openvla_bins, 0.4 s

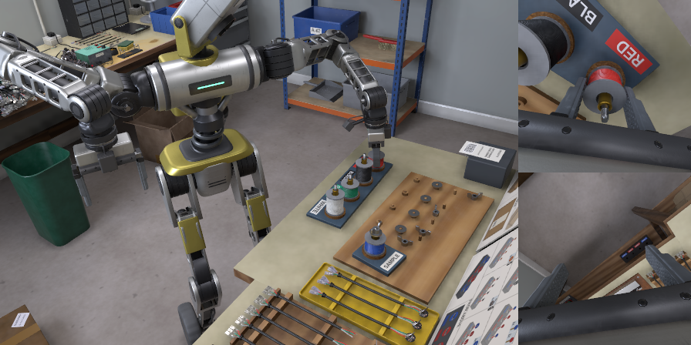R -307 40 1003, 7 82 56, 92 -28 29, 110. L 371 -46 1480, 16 82 55, 16 -57 81, 51. Base. Camera 868, -7 -82 -56

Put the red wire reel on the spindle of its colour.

128 128 128 128 128 128 255 128 128 128 128 129 129 149 128 128 128
